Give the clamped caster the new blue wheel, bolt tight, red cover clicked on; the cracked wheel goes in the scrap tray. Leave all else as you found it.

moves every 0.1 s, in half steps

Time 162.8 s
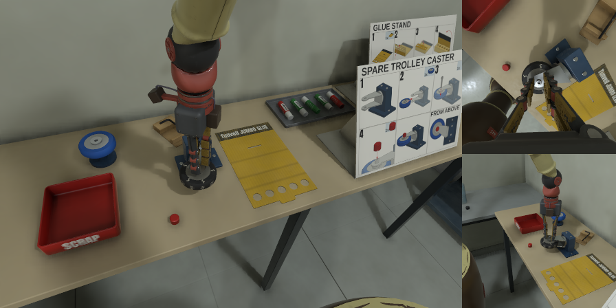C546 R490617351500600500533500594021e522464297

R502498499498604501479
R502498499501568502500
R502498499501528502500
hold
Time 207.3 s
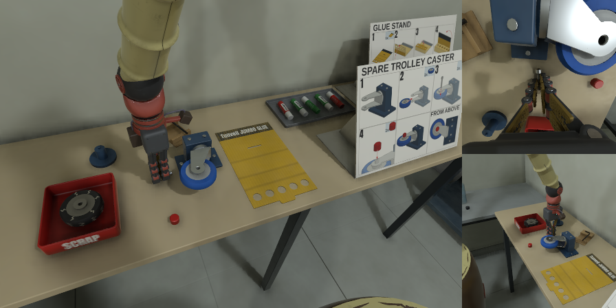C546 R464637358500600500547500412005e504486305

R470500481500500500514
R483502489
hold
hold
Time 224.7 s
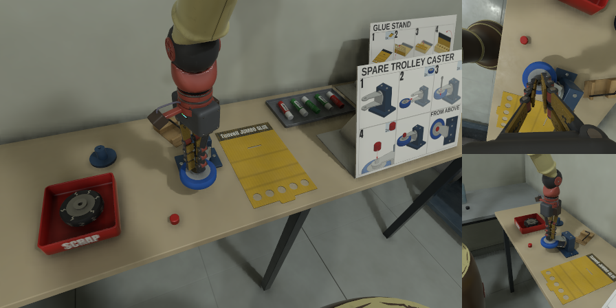C546 R490617351500600500440500580010e522465296

R502496499499612503500
R502496499499612503500
R502496499500612500500
R502496499500610500500
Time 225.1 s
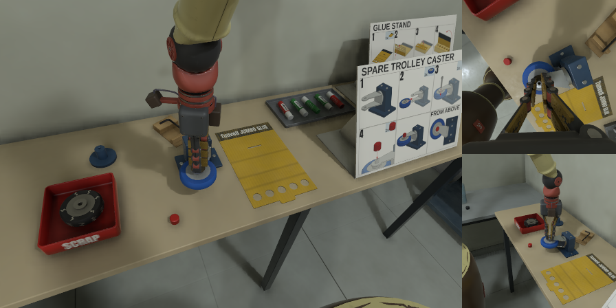C546 R490617351499600500515500599010e523465296

R502496499500610500500
R502496499498604501511
R502496499498568501500
R504496499500528500500
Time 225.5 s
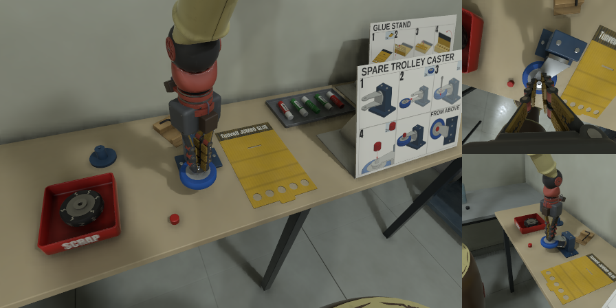C546 R489617351499600499573501568010e523465296

hold
hold
hold
hold
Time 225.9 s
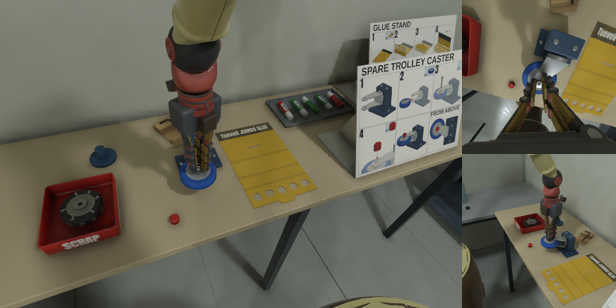C546 R490617351500600500575500567014e523465296

hold
hold
hold
R502498499500456500500
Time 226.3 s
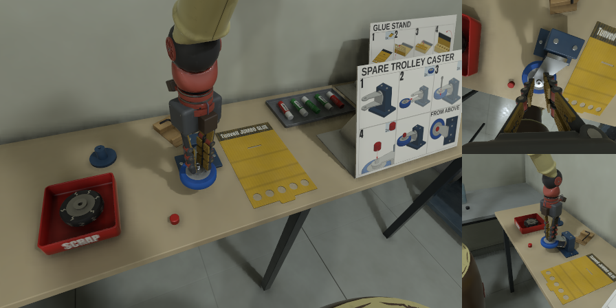C546 R490617351500600500575500567021e523465296

R502498499500414500500
R502498499501390502500
R501498497501390502500
R501498497500390500500
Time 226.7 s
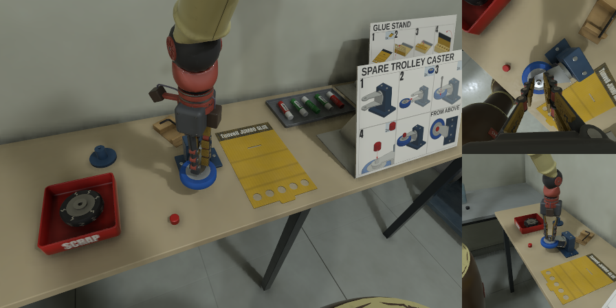C546 R490617352499600500517500599021e523465296

R501498497502388499500
R502498499502388499500
R504498499500390500500
R504498499500390500500
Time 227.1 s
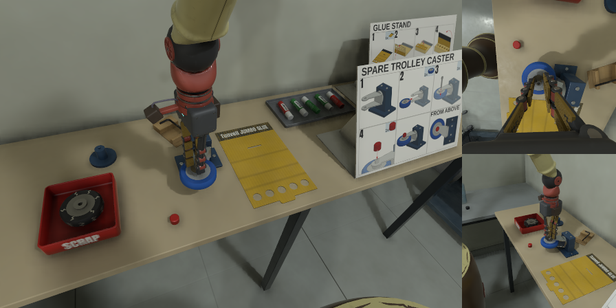C546 R489617352500600500450500587021e523465296

R504498499500390500500
R504498499501388502500
R504498499501388502500
R504498499502390499500
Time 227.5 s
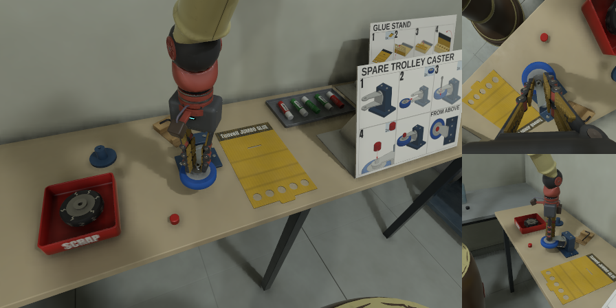C546 R490617351499600499401499517021e523465296

R502498499502390499500
R500496500502388499500
R500496500501388502500
R502496499501390502500
